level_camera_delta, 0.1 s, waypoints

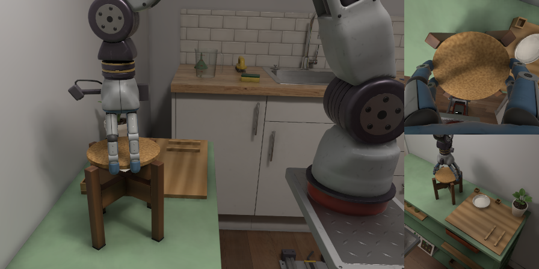R -149 271 605, 1 100 0, -24 0 97, 126, tips 19 -75 145, 18 74 146, -18 74 146, -18 -76 145. Camera 451, 1 36 93, 100 -3 0

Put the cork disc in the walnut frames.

R500511500499500502492t499516504i501477506m501477506r501529507
